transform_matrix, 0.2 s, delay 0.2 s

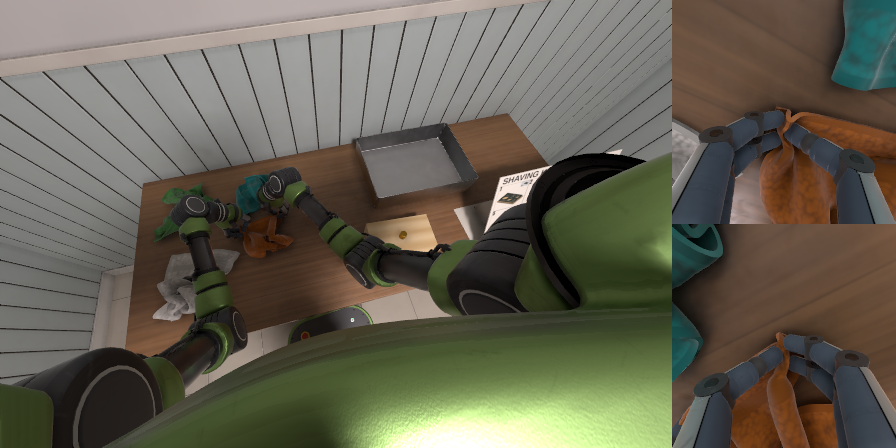R 571 62 18, 0 1 -100, -43 -90 0, 1, tips 0 -10 143, 12 8 144, -12 9 145. L 542 205 18, 0 0 -100, 31 -95 0, 0, tips 0 9 142, 12 -8 144, -12 -9 144. Base. Camera 92 -18 835, 41 -13 -90, -31 -95 0
right matrix: 0.905 -0.426 -0.002 0.571 -0.425 -0.905 0.006 0.062 -0.004 -0.005 -1.000 0.018; gripper: 0.001; thumb: 0.000 -0.010 0.143; index: 0.012 0.008 0.144; middle: -0.012 0.009 0.145
left matrix: 0.951 0.309 -0.003 0.542 0.309 -0.951 -0.002 0.205 -0.003 0.001 -1.000 0.018; gripper: 0.000; thumb: 0.000 0.009 0.142; index: 0.012 -0.008 0.144; middle: -0.012 -0.009 0.144
base: 0.000 0.000 0.000

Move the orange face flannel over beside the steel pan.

right matrix: 0.922 -0.381 0.071 0.561 -0.382 -0.924 0.005 0.059 0.063 -0.031 -0.997 0.052; gripper: 0.000; thumb: 0.000 0.005 0.136; index: 0.012 -0.003 0.139; middle: -0.012 -0.002 0.139
left matrix: 0.958 0.279 0.072 0.536 0.280 -0.960 0.002 0.203 0.070 0.018 -0.997 0.051; thumb: 0.000 -0.004 0.136; index: 0.012 0.002 0.140; middle: -0.012 0.001 0.140
